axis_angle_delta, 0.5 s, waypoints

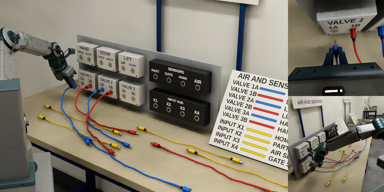R 748 -255 79, 31 -40 -86, -79 -61 0, 14. Base. Camera -1398 -140 847, 91 -19 -36, -21 -98 -1

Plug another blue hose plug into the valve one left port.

position: 0.8 -1.0 -0.1; rotation: -0.02 -0.24 0.97 0.1; gripper: 0.0
base: 0.0 0.0 0.0
